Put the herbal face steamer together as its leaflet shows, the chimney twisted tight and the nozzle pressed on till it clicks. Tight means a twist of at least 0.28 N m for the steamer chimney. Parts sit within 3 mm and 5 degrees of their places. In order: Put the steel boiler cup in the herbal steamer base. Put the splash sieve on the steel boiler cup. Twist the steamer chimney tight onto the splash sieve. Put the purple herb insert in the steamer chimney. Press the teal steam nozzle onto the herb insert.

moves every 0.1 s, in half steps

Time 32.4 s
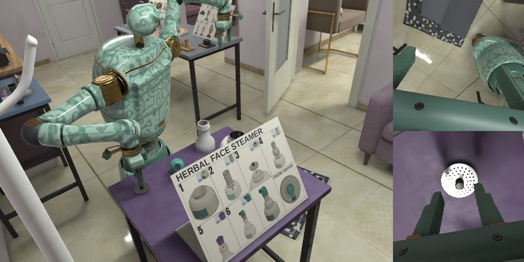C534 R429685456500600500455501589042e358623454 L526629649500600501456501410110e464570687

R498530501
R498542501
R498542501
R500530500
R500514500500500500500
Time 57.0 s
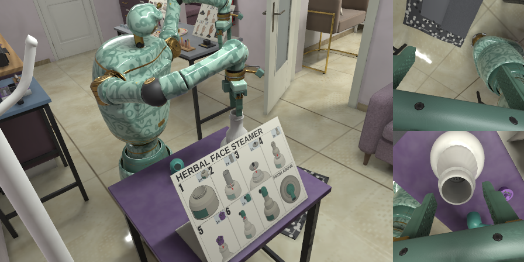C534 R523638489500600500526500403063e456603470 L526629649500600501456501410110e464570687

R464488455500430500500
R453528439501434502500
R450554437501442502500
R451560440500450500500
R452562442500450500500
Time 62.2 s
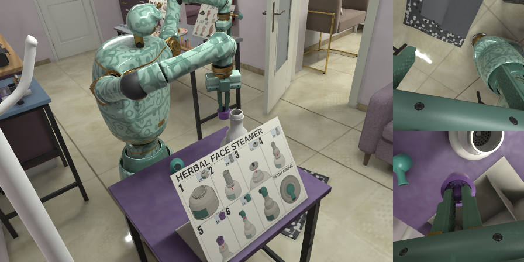C534 R513628478499600500600501510010e444593463 L526629649500600501456501410110e464570687

R562488580
R557498574
R536514550
R516526524
R504520505
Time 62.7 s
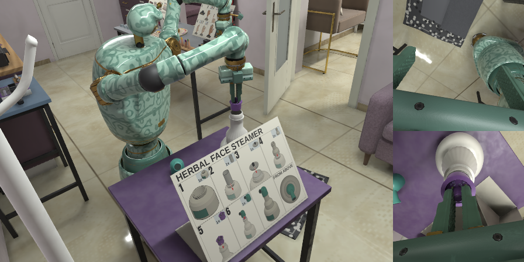C534 R524630491499600500600501510010e456594475 L526629649500600501456501410110e464570687

R500508500
hold
hold
hold
R498502494
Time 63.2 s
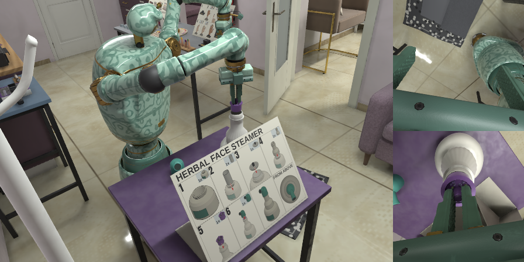C534 R524631491500600500600500510010e456594475 L526629649500600501456501410110e464570687

R499504492
R500508494
R499510498
R498510501
R498510501
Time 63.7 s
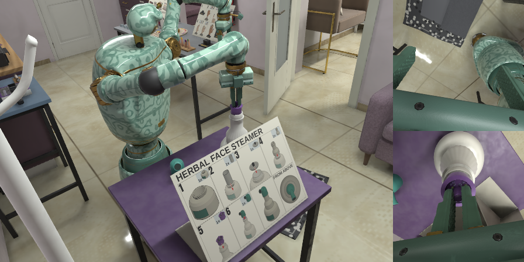C534 R524634490500600500600500510010e456596474 L526629649500600501456501410110e464570687

R498510501
R498510501
R500508500
R500510500
R498510501
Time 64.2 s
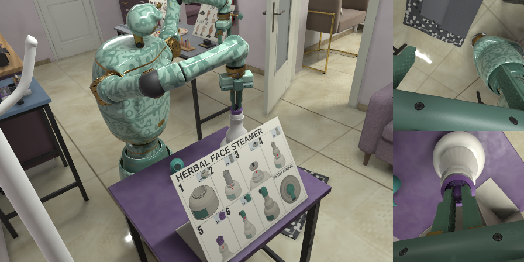C534 R524637490500600500600500510010e456598473 L526629649500600501456501410110e464570687

R498510501
R498510501
R498510501
R500510500
R500508500
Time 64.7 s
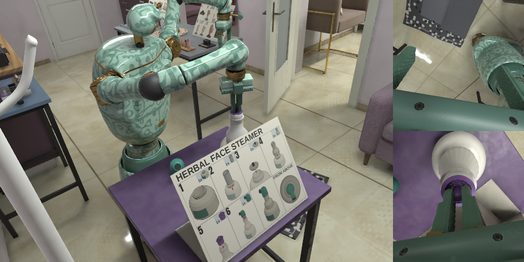C534 R524640490500600500600500510010e456599472 L526629649500600501456501410110e464570687

R498504501
hold
hold
R498504501500500500517
hold
hold
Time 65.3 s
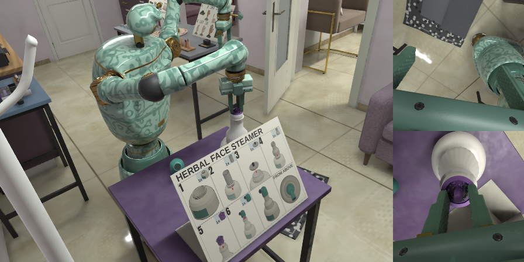C534 R524641490500600500600500510027e456600471 L526629649500600501456501410110e464570687

R500498500
hold
hold
hold
R498478501500498500500
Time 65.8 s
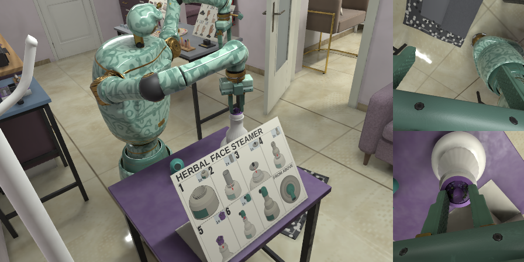C534 R524640490500600500600500510027e456600471 L526629649500600501456501410110e464570687

R496460500500490500540
R487462501500456500540
R473480503500418500539
R447502503500402500500
R424520504500400500500
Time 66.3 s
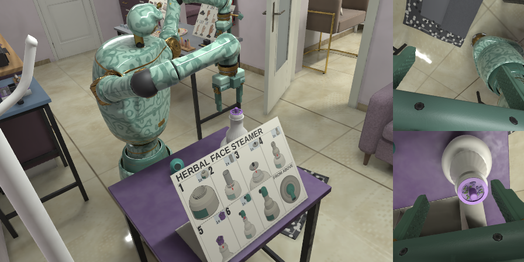C534 R516635491500600499576500565084e451595469 L526629649500600501456501410110e464570687

R411534505500400500500
R408544504501400502500
R410548499501398502500
R414546493501398502500
R415546484502396504500
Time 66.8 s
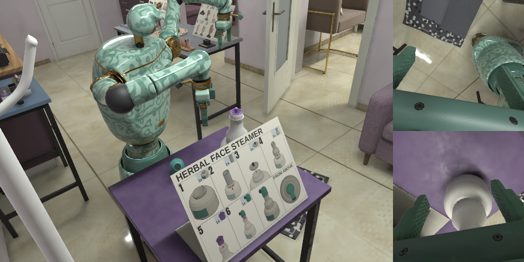C534 R492648490501600499490501599084e433599454 L526629649500600501456501410110e464570687

R418544476502396504500
R419546467501396502500
R421546462501400502500
R421550457501404502500
R425554456501404502500
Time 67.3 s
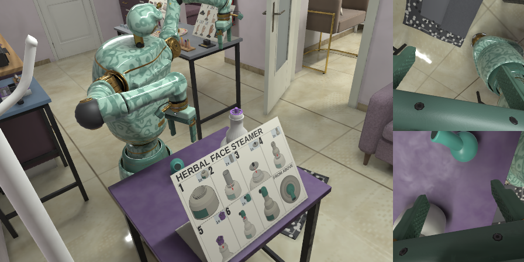C534 R471661481501600499413501549084e411605445 L526629649500600501456501410110e464570687

R440552465501404502500
R458546478501410502500
R480538489501434502500
R491530495501462502500
R497514499500484500500
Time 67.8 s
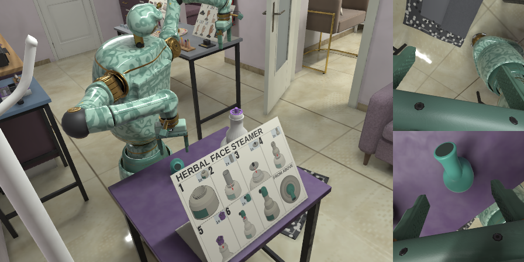C534 R463672476500600500400500490084e400611443 L526629649500600501456501410110e464570687

R500504500
hold
hold
R500514500498502501488
R500532500
R498550501500500500500
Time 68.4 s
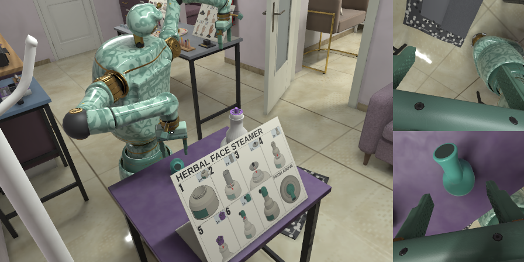C534 R463674476500600499400500490072e400612443 L526629649500600501456501410110e464570687

R498560501
R498562501
R500558500
R500546500
R498534501
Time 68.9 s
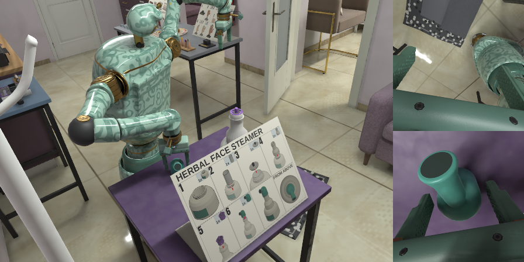C534 R463691476500600499400500490072e402618442 L526629649500600501456501410110e464570687

R500518500
R500506500
hold
hold
R498498501500500500460
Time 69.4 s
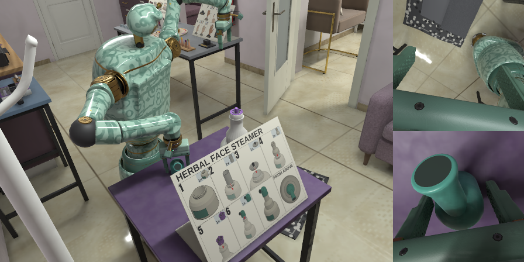C534 R463694476500600499400500490072e403619442 L526629649500600501456501410110e464570687

R498498501500500500460
R500500500500500500460
R500500500500500500490
R500500500500500500490
R500500500500500500490
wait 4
R498478501
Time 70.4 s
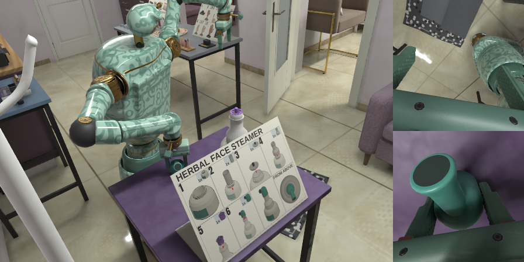C534 R463694476500600499400500490055e403619442 L526629649500600501456501410110e464570687

R498454501500498500500
R498428501500494500500
R501408502501490502500
R503396501501488502500
R507394501501486502500
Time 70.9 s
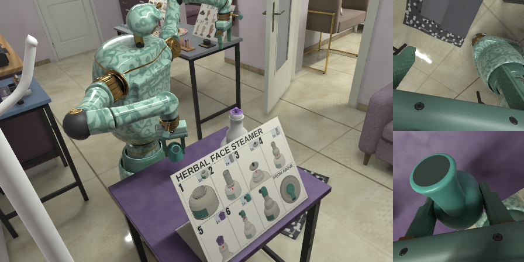C534 R463671476500600500402500482055e400612443 L526629649500600501456501410110e464570687

R519394503500486500500e516448508
R534398508500486500500
R552410511500486500500
R568420513501484502500
R582436515500486500500
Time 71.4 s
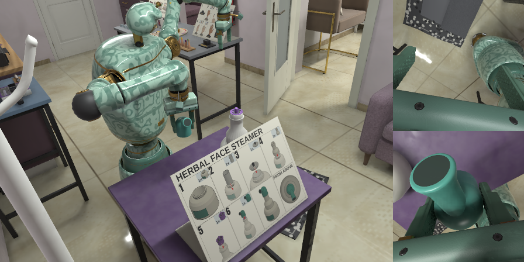C534 R474648478499600500405499470055e410599446 L526629649500600501456501410110e465569687

R590446519499486498500
R595454519499486498500
R598458517499488498500
R599460519499488498500
R599460519499488498500
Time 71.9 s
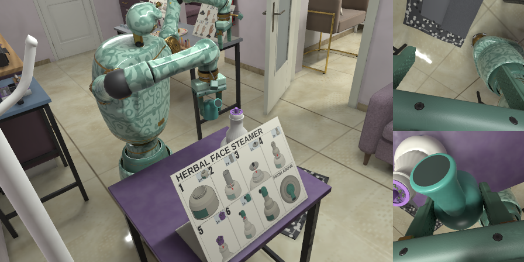C534 R503634484499600500409499458055e434589458 L526629649500600501456501410110e465569687

R601462518499490498500
R597470518499490498500
R584492515499486498500
R563512510499486498500
R534528503499492498500
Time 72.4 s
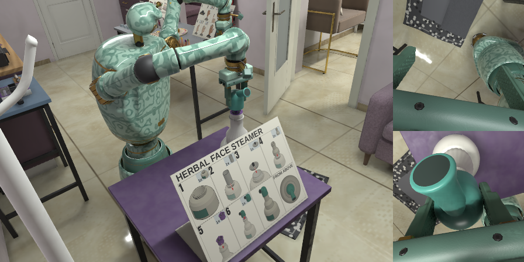C534 R524631488499600500415499448055e454587477 L526629649500600501456501410110e465569687

R510534498
R499522498499500498500
R497508499
hold
hold
hold
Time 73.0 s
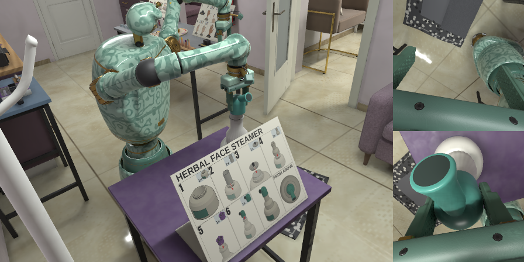C534 R525635487500600500415500448055e455589476 L526629649500600501456501410110e465569687

R497500503
R497500508
R496500510
R496500510
R495502509
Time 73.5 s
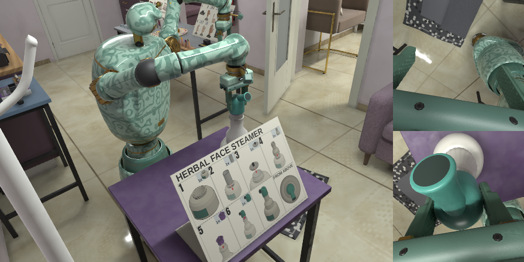C534 R524635489500600500415500448055e454589476 L526629649500600501456501410110e465569687

R497502508
R498506505
R498508501
R497510499
R498508501
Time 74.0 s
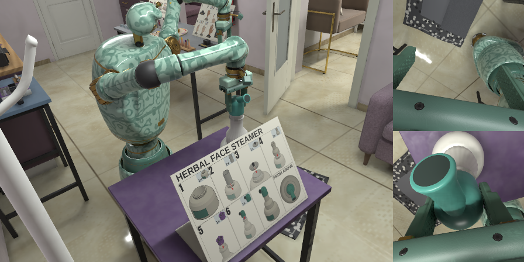C534 R524638490500600500415500448055e454590475 L526629649500600501456501410110e465569687

R498508501
R500508500
R500506500
hold
hold
R498508501
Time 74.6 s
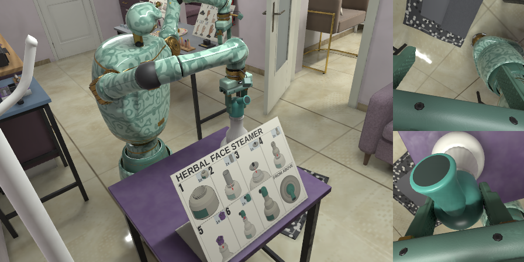C534 R524639490500600500415499448055e454591474 L526629649500600501456501410110e465569687

R498514501
R500520500
R500520500
R500524500
R500528500
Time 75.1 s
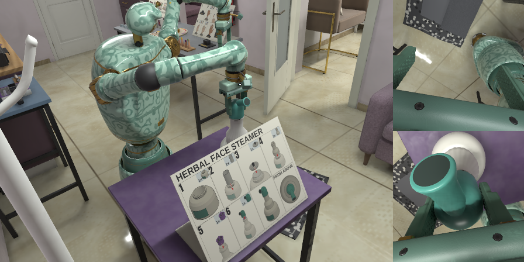C534 R524641490500600499415500448055e454592473 L526629649500600501456501410110e465569687

hold
R500520500
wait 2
R500514500
R500508500
R500502500
R500496500
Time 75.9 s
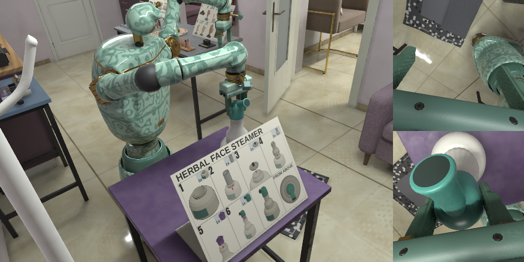C534 R524642490500600499415500448055e454593473 L526629649500600501456501410110e465569687

hold
hold
hold
R498498501500500500533
hold
hold
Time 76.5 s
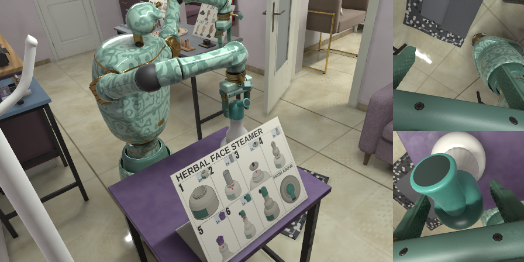C534 R524641490500600500415500448088e454592473 L526629649500600501456501410110e465569687

hold
hold
R500494500
R500478500
R498458501
R498436501
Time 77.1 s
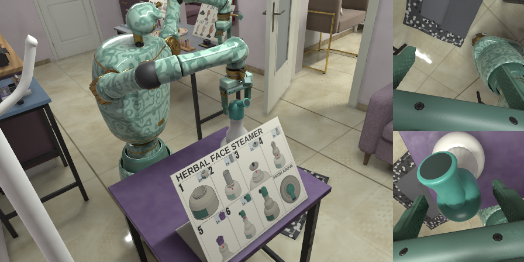C534 R524637490500600500415500448088e454590475 L526629649500600501456501410110e465569687

R500418500
R501412502
R499416503
R498434501
R498452501
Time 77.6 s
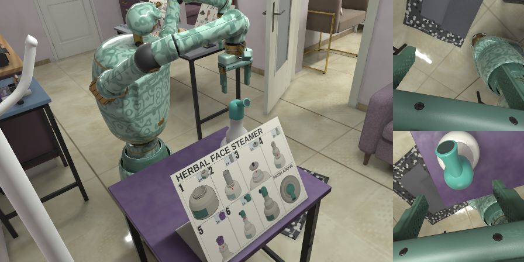C534 R524617490500600500415500448088e455579484 L526629649500600501456501410110e465569687

R500474500
hold
hold
hold
R498500501
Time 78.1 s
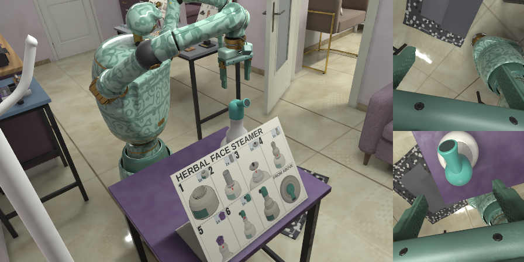C534 R524612490500600500415500448088e455578487 L526629649500600501456501410110e465569687

hold
hold
hold
hold
hold
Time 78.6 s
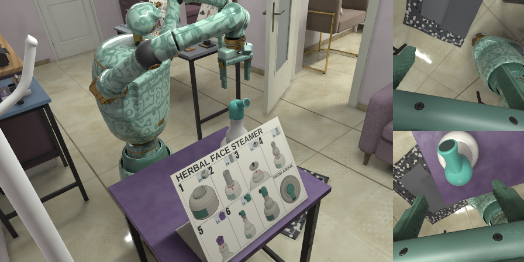C534 R524613490500600500415500448088e455578487 L526629649500600501456501410110e465569687

done
